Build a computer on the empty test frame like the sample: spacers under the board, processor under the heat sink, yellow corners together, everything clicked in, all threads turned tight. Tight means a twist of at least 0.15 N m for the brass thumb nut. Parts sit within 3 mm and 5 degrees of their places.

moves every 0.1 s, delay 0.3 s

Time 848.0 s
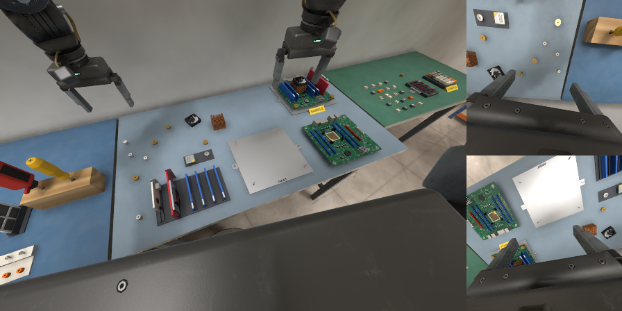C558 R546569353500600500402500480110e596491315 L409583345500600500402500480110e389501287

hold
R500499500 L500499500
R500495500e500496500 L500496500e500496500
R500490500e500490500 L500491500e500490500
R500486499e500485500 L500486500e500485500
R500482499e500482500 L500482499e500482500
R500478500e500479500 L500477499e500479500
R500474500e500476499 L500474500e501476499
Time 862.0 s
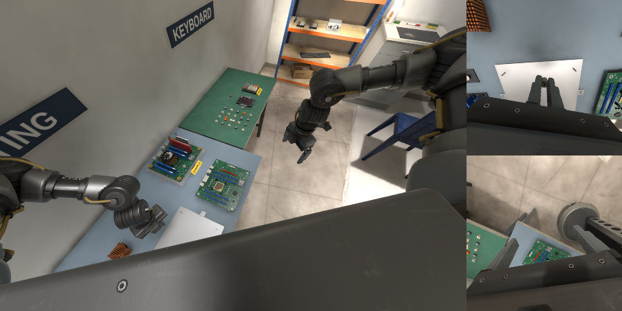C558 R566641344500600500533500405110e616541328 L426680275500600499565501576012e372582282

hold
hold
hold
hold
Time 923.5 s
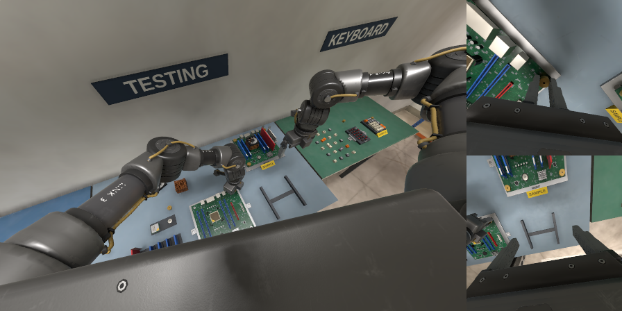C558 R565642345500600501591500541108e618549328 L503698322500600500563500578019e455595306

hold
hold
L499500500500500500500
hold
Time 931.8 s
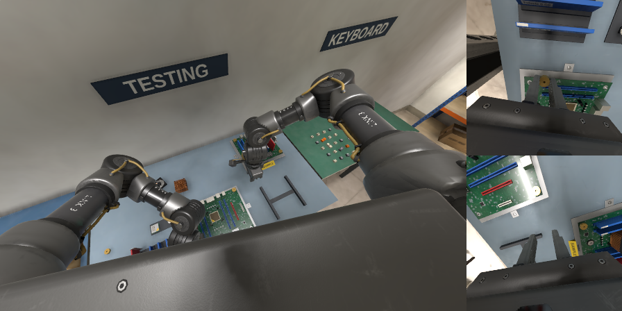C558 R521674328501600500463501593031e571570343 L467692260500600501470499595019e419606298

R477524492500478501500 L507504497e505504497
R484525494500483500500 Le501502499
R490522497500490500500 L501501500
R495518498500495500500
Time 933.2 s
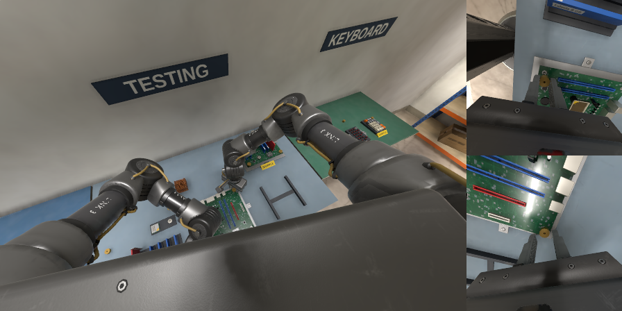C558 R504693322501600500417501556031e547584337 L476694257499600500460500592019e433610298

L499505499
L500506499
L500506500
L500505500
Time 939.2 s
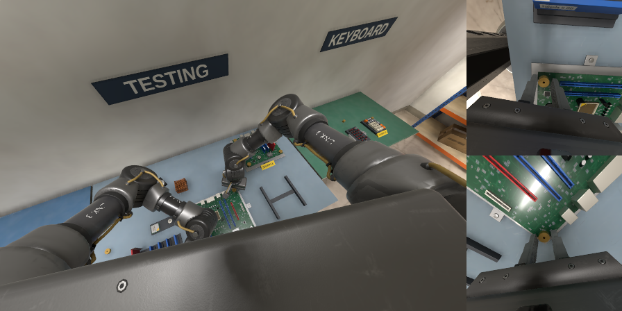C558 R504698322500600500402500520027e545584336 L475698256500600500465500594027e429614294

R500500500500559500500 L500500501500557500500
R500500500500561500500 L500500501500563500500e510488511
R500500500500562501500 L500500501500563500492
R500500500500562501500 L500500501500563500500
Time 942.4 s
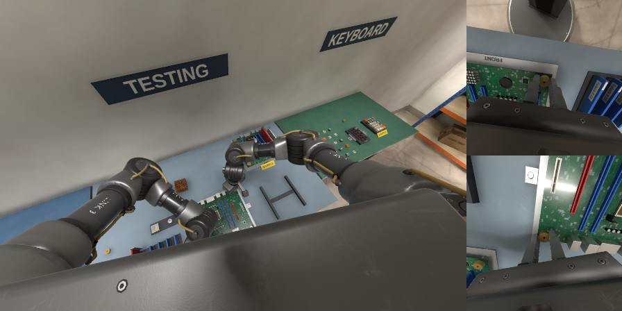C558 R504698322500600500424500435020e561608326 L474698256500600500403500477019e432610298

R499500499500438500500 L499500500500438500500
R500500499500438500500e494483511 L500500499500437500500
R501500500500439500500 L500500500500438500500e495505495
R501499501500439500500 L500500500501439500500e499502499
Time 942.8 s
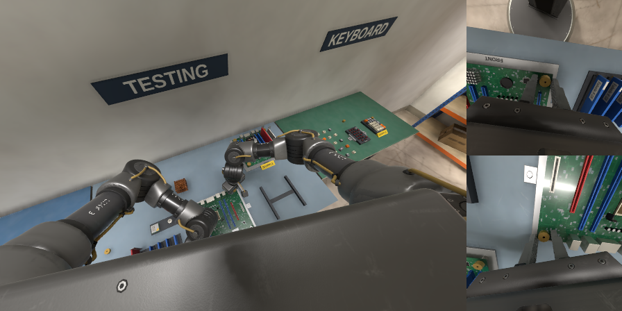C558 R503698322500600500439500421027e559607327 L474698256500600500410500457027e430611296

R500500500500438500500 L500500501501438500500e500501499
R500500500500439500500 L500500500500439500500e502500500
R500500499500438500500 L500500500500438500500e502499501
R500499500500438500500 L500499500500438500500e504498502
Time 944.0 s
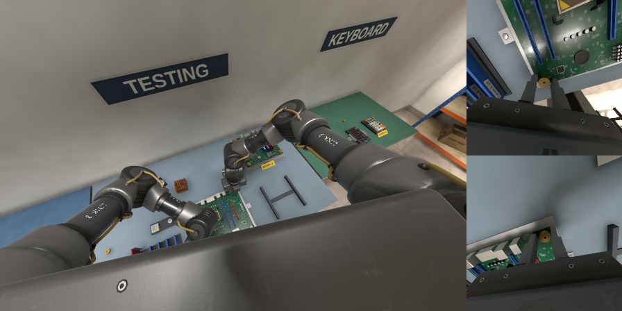C558 R503698322500600500592500540027e548588336 L475698256500600500600500496027e429614294

R500500500500438500500e500500500 L500500499500438500500e502499501
R500499500500439500500e499500500 L500500499500438500500
R500500499500439500500e500501500 L500500500500439500500e501498502
R500500500500439500500e499500500 L500500500500439500500e500500500
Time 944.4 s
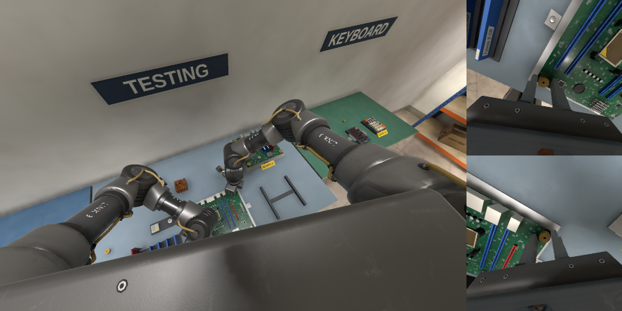C558 R503698322500600500527500596027e548588336 L475698256500600500567500575027e429614294

R500500500500438500500e497498500 L500500501500438500500
R500500500500438500500 L500500499500437500500e498501498
R500500500500446500487 L499500500500446500487e501499501
R500499500500487500500 L500500500500487500500
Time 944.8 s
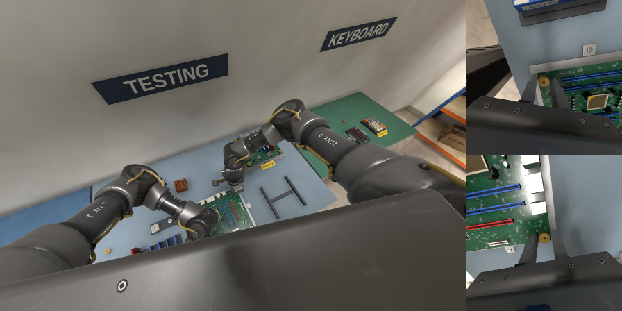C558 R503698322500600500444500583027e548588336 L475698256500600500486500599027e429614295

R500499500500532500500 L500500500500531500500
R499499500500557500500 L500500501500557500500e511489510
R499499500500562500500 L500500501500563500500
R499499500500562500492 L500500501500563500492
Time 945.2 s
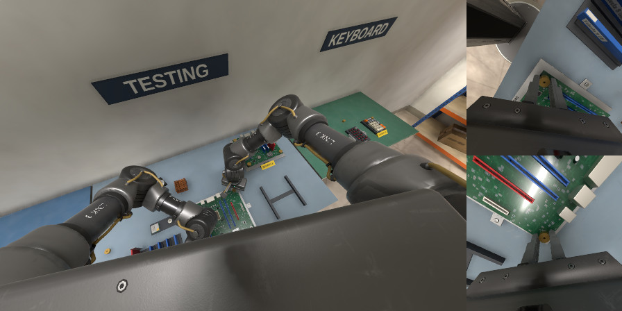C558 R504698322500600500406500534021e545585337 L475698256500600500430500571020e429614294

R499499500500562500500 L500500501500563500500e505496503
R499499500500562501500 L500500501500563500500
R499499500500562501500 L500500501500563500500e500500499
R499499499500562500500 L500500501501563500500
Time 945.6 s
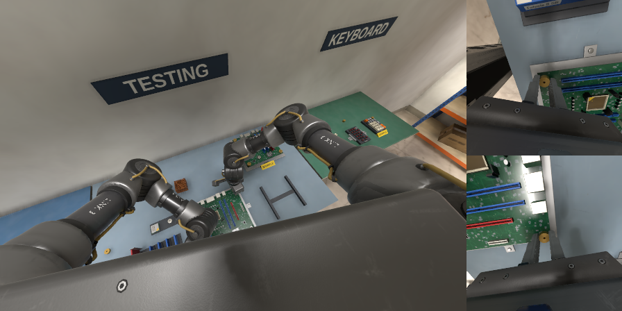C558 R503698322501600500473500596019e552593334 L475698256500600499516501599019e433610298

R499499499500561500500 L500500501501562500500e500500500
R499499499500561500500 L500500501500563500500e500500500
R499499499500561500500 L500500501500563500500e497502498
R498499499500562500500 L500500501501562500500e499500500
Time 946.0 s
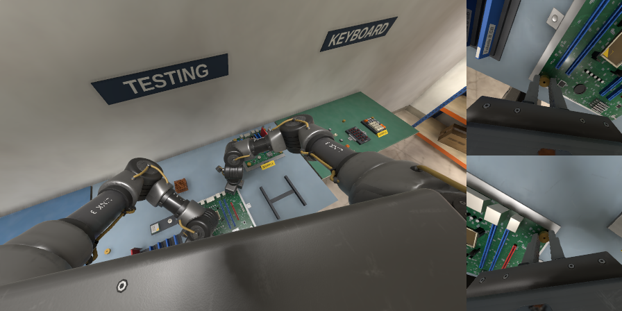C558 R504698322501600499557500582019e557601331 L475698255500600500587500550019e434609298

R498499499500562500500 L500500501501562499500e497501499
R498499499501561501500e503509495 L501500501500562499500e498500500
R498499499501562501500e502504497 L501500501500563500500e500500502
R498499499500561501500e500501499 L501500501500562499500e498500500
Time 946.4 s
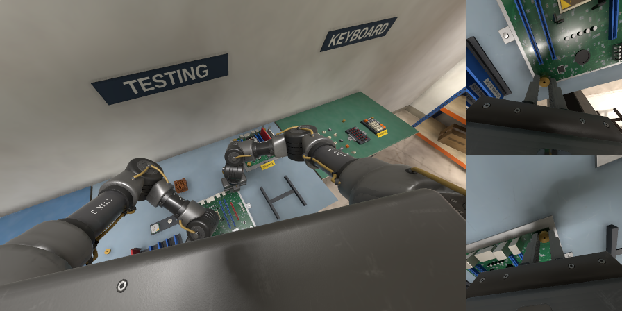C558 R504698322500600499600500509019e560607327 L474698255500600500594500465019e433610298

R497499499500561501500e499499500 L501500501500562499500e498500500
R497499499500562501500e500501499 L501500501500563499500e496501499
R497499499500561501500e500501499 L501500501500562499500e497500499
R497499499500561501500e500499501 L501500501500562500500e496502498
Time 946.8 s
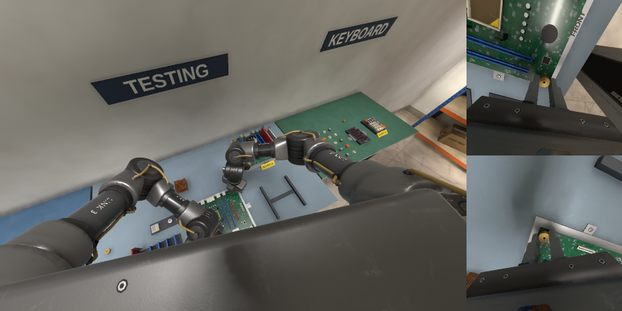C558 R504698322500600500570500429019e560608326 L474698256500600500532500405019e433610298

R497499500500561501500e499498501 L501500501500561500500e498500500
R497499500500562501500e500500501 L501500501500562500500e497501499
R497499500500562501500e500500500 L501500501500563500500
R497499500501561501500e500502499 L501500500500562500500
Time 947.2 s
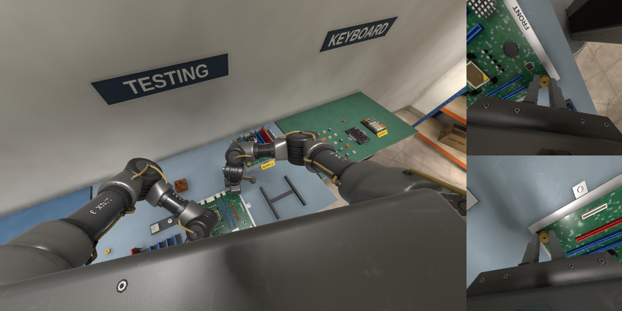C558 R504698322501600500502500400019e560608326 L474698256500600500457500410019e432610298

R497499500501553501510 L501500500499554500510
R497499500501513501508 L501500500499513500508
R497499501500469501500 L501500500500468500500
R499500500500443500500e495485511 L500500500500443500500
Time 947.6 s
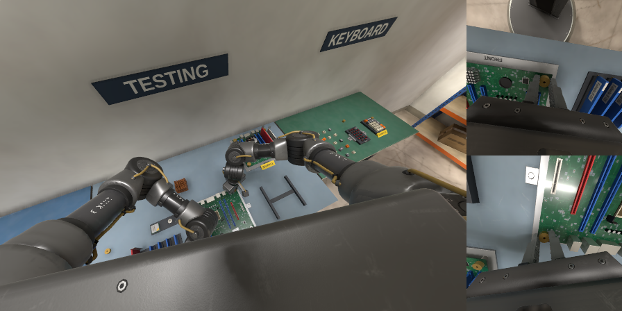C558 R504698322501600500424500435019e560608326 L474698256500600500403500476019e434609299

R500500500500439500500 L499500500500439500500
R500500499500438500500 L499500500501438500500
R501500499500438500500e492483510 L500500500501437500500
R501500499500439500500 L500500500500438500500
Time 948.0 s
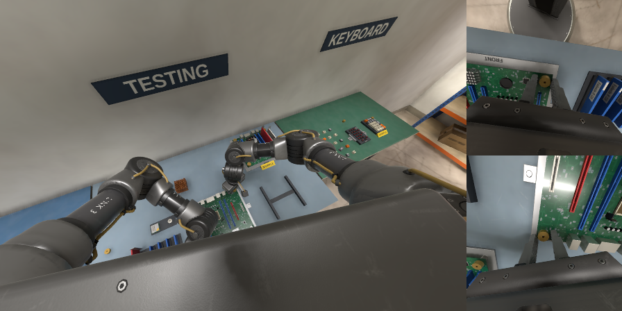C558 R503698322500600500448500414027e559605328 L475698256500600499415500447027e431611297

R500500500500439500500 L500500500500439500500e498502498
R500500500500439500500 L500500500500439500500e502499501
R500499500500439500500 L500499500500439500500e505497503
R501500500500439500500 L500499500500438500500
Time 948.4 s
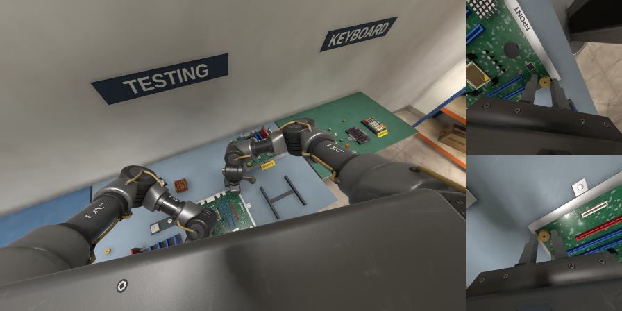C558 R503698322500600500533500406027e555598332 L475698256500600500488500401027e427615293

R500500500500439500500e485481506 L500500500500438500500e503498501
R500500500500438500500 L500500499500438500500e502499500
R500499500500442500500e492490503 L500500500500442500500e502499500
R500499500500463500500 L500500500500462500500
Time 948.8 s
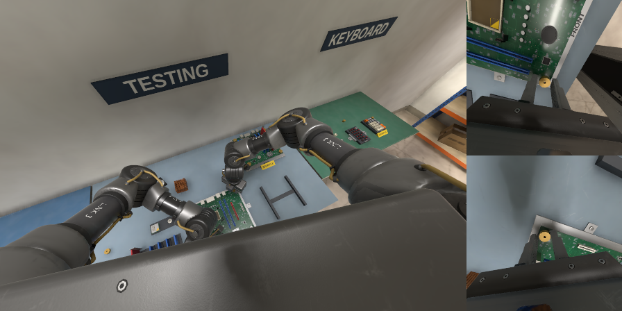C558 R503698322500600500594500465027e550591335 L475698256500600500569500427027e428614294

R500500500500486500500 L500500501500485500500
R500500500
hold
hold
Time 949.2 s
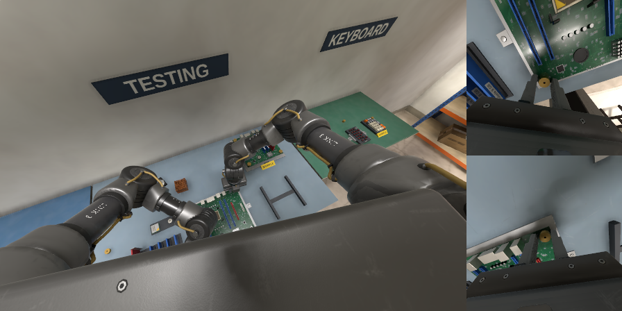C558 R504698322500600500596500528027e548588336 L475698256500600500599500483027e428614294

hold
R501500500500476500500e501500500 L500500499500476501500e507497504
R502500500500452500500e500499500 L500500498500452501500e506498502
R501500500500440500500e500499500 L501500499500440500500e503499501
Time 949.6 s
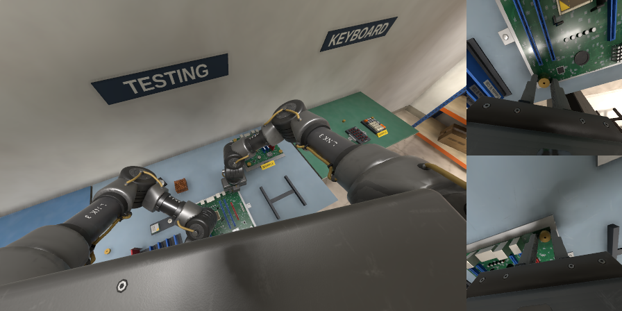C558 R503698322500600500595500530027e548588336 L475698256500600500599500485027e428614294

R500499500500439500500e500500500 L500500499500439500500e500499500
R500500500500439500500e501501500 L499500500500438500500
R500500500500438500500e500499500 L500499500500438500500e499500500
R500500500500439500500e500500500 L500500499500439500500e500500500
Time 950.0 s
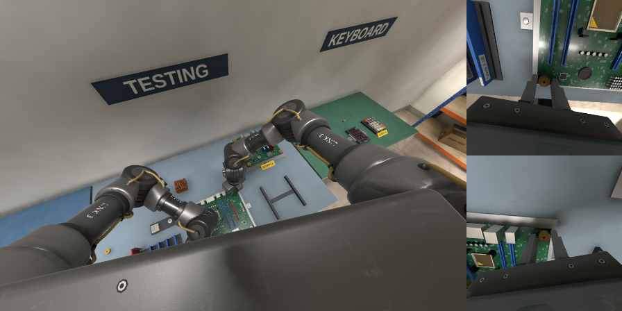C558 R504698322500600500567500575027e548588336 L474698255500600500592500538027e429614294

R500499500500438500500e500500500 L501499500500438500500e501498502
R501500500500439500500e501501500 L500500500500438500500e499500500
R500500500500439500500e497496501 L500500500500438500500
R499500500500439500500 L500500500500438500500e498502498
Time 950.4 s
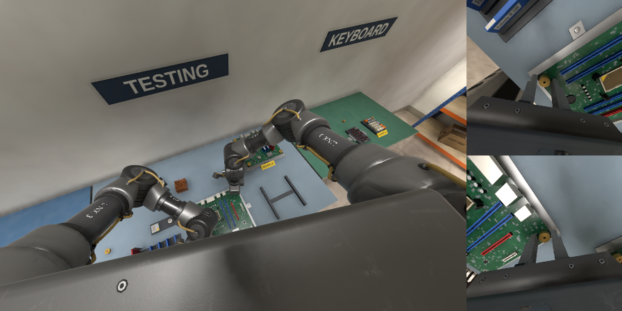C558 R504698322500600500485500599027e548588336 L475698255500600500530500595027e429614294

R499500500500446500487 L500500500500446500487e500499501
R499499500500487500500 L500500500500487500500
R501500500500531500500 L500500500500531500500
R501500500500556500500 L501500500500557500500e511489511
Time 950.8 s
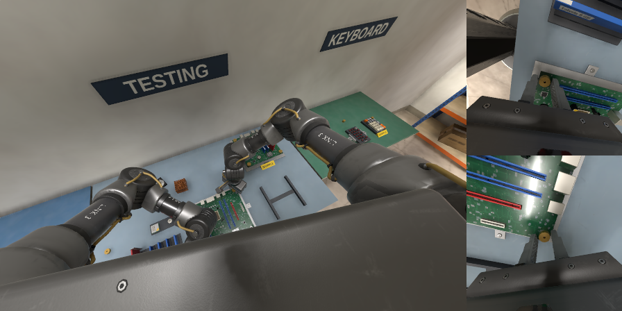C558 R504698322500600500415500552027e546586336 L475698255500600500445500583027e428615293

R500500501500562500500 L501500500500562500500
R500500501500562500500 L501500499500562500500
R500500500500562500492 L501500499500562500492e506497503
R500500500500562501500 L501500499500562500500e504499501
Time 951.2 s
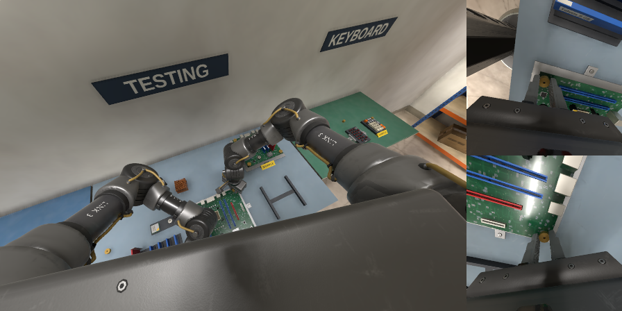C558 R504698322500600500435500576020e549590335 L474698255500600500475500597019e431611297

R500500500501562501500 L501500499500562500500e499502498
R500500500501562500500 L501500499500563500500
R500500500500562500500 L501500499500562500500e500502499
R500500499500561500500 L500500499500562500500
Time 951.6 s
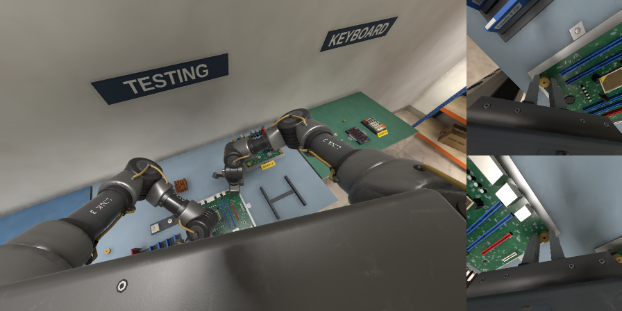C558 R504698322500600500506500600019e554595333 L475698255500600500548500587019e433610298

R500500499500561500500 L500500499500562500500e500501499
R500500499500561500500 L500500499500562500500e500500499
R499500499500562500500 L500500499500562500500e498502498
R499500499500562500500e503507495 L500500499500562500500e500501499
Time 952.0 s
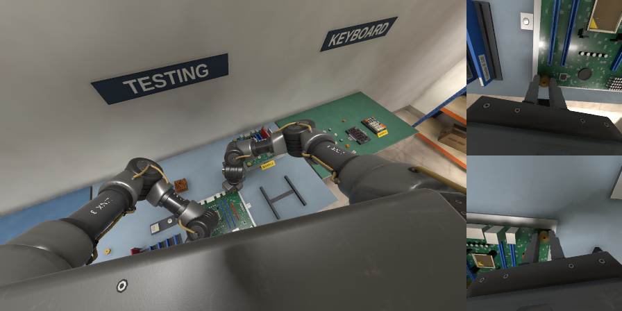C558 R504698322500600500581500559019e558602330 L475698256500600500598500518019e434609298

R499500499500561500500e501503498 L500500499500562500500e501500500
R499500499500561500500e501501499 L500500499500561500500e500501500
R499500499500562500500e500500500 L500500499500562500500e500500500
R499500499500562500500e500501499 L500500499500562500500e498502499
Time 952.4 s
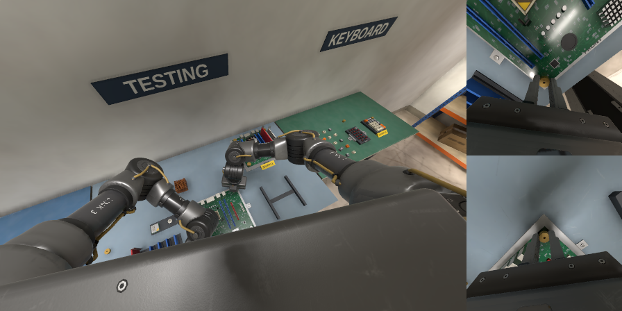C558 R504698322500600500594500465019e560608326 L474698256500600500568500427019e433610298

R498500499500562500500e500500500 L500500499500563500500e499500500
R498500500500562500500e500501499 L500500500500563500500e498502499
R498500500500561500500e500501499 L500500500500562500500e499500500
R498500500500561500500e500499500 L500500500500561500500e498502499
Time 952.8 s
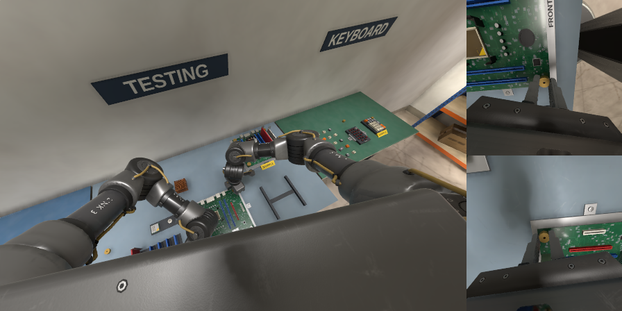C558 R504698322500600500543500410019e560608326 L475698255500600500499500400019e433610298

R498500500500561500500e500500500 L500500500500562500500
R498500500501562500500e500501499 L500500500500562500500
R498500501501554500510 L500500500500554500510
R498500501501512501508 L500500500500512500508
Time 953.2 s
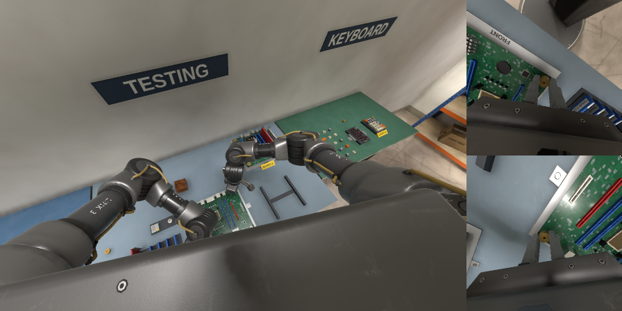C558 R504698322500600500458500409019e560608326 L474698256500600500422500438019e432610298

R498500501500468501500e497490507 L500500500500468500500
R499500500500442500500 L499500500500443500500
R499500500500437500500 L499500500500438500500
R500500499500437500500 L500500500500437500500
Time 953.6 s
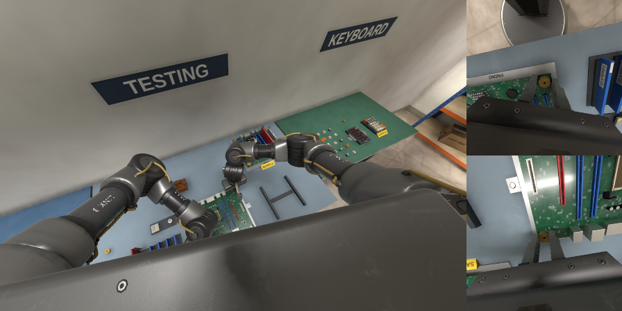C558 R504698322500600500413500451024e560609325 L474698255501600500400501495029e435608300

R501499499500438500500e491482511 L500500500500437500500
R501499500500437500500 L500500500500437500500
R501500501500437500500 L500500500500437500500e500502498
R500500500500437500500 L500500500500437500500
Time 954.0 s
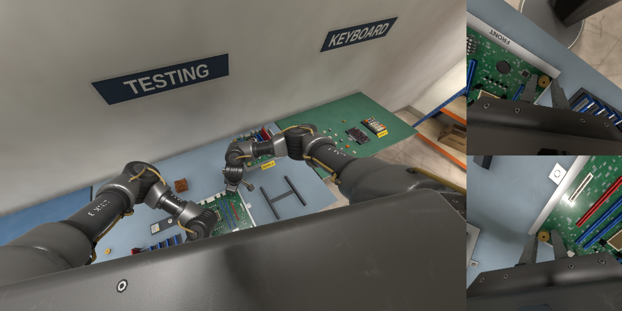C558 R504698322500600500490500401027e558601330 L475698255501600500446500416027e429614294

R500500500500438500500 L500500500500438500500e506497503
R501500500500438500500e486481507 L500500500500438501500
R500500500500437500500 L500499500500437501500e505497503
R500499500500437500500e488485504 L500500499500437500500e501500500
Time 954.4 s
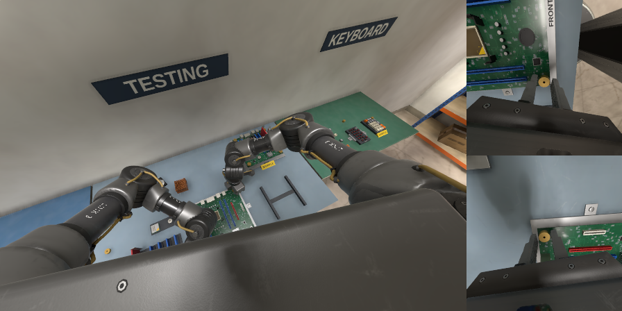C558 R504698322500600500564500423027e554596333 L475698256500600500521500402027e428615293

R500500499500437500500e493492502 L500500500501437500500e504497503
R500500500500438500500e498497501 L500500500500438500500e501500500
R500500500500438500500e501501500 L501499500500437500500e501499501
R501500500500438500500e501501500 L500500500500437500500e500501500
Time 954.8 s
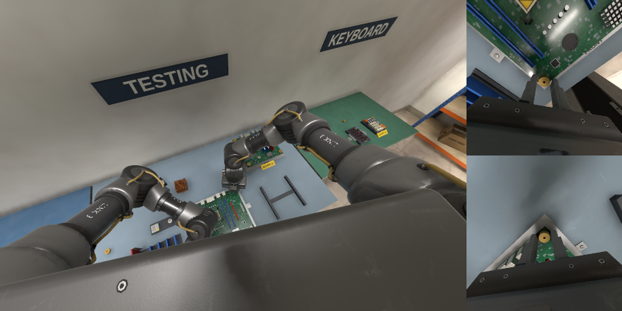C558 R504698322500600500600500501027e548589336 L474698255500600500589500455027e429614294

R500499500500438500500e501500500 L500500500500438500500
R500500500500437500500e500499500 L500500500500437500500e500500499
R500500500500438500500e501500500 L500500500500438500500
R500500500500438500500e502502500 L500500500500438500500e502498502
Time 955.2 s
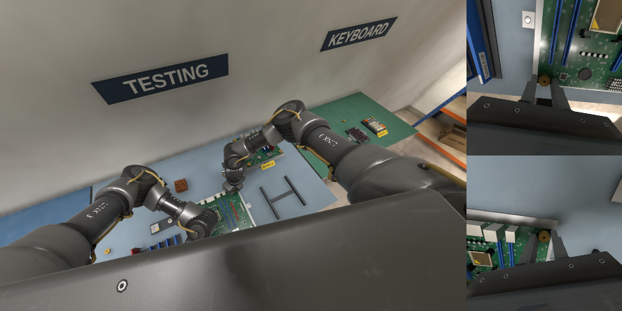C558 R504698322500600500553500585027e548588336 L474698256500600500586500551027e428614294

R500500500500437500500e500500500 L500500499500437500500e500500500
R500500500500437500500e498498500 L500499500500437500500e501499501
R500500500500438500500 L500500500500438500500e499500500
R500500499500438500500 L500500500500438500500
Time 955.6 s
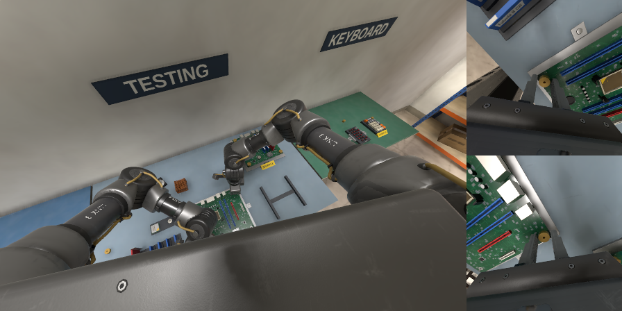C558 R504698322500600500468500595027e548588336 L475698255500600500514500599027e429614294

R499499500500445500473 L500500500500445500473e494506494
R500499500500485500500 L499500499499485500500
R500499500500529500500 L500500500500529500500
R500500500500554500500 L501500500500554500500e510491510
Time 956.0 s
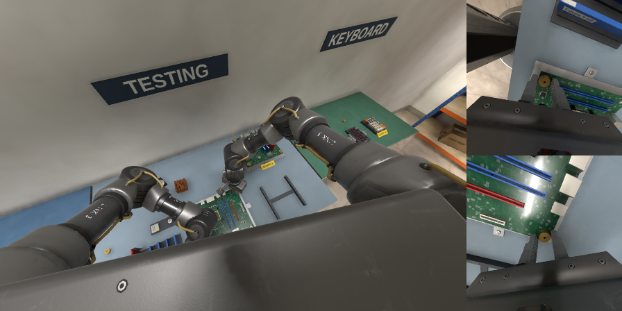C558 R504698322500600501410499545027e545585336 L475698256500600500440500580027e428615293

R500500500500559500500 L501500500500559500500
R500500500500560500500 L501500500500559500500
R500500500500556500500 L501500499500555500500e512489509
R500500500500536501500 L501500499500536500500
